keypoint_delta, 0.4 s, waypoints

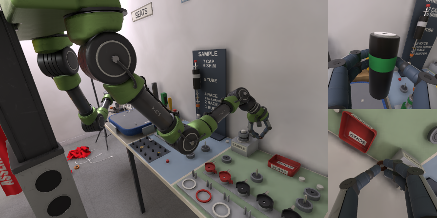R 417 471 770, 20 98 10, -95 16 28, 4, tips 0 -12 145, 12 10 147, -12 10 147. L -201 304 1269, 93 0 37, 37 0 -93, 41, tips 0 29 145, 12 -29 146, -12 -29 146. Base. Camera 624, -4 34 94, 99 12 0

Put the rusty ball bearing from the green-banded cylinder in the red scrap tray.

R591575413502500501511499501t500511495i500492497m500491496 L501499499494500514504500487t500463485i500534486m500534485 B500500500
